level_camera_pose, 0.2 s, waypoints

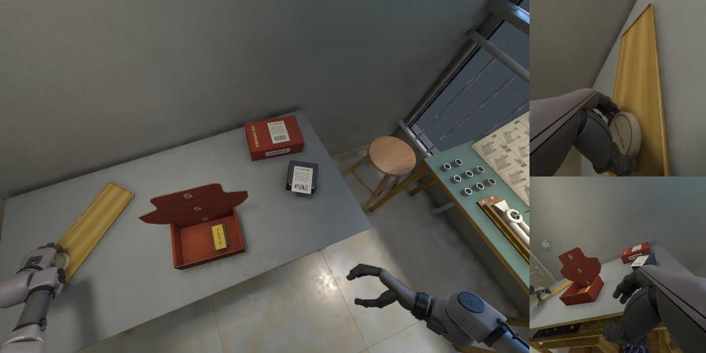R 253 712 12, -85 50 -15, -17 0 98, 45, tips 15 17 124, 23 77 125, 5 76 125, -13 77 121, -35 78 110. L -751 882 95, -36 93 -10, 27 0 -96, 74, tips 15 -4 125, 25 -93 125, 5 -93 125, -14 -87 122, -37 -87 110. Base. Head 0 63. Camera 905, 0 89 45, 100 0 0
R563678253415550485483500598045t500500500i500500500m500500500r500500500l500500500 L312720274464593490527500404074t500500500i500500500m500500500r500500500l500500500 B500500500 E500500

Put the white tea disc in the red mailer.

Ri500501500 L312714274464593490527500404059t501487500i499510501m500505500r500501500
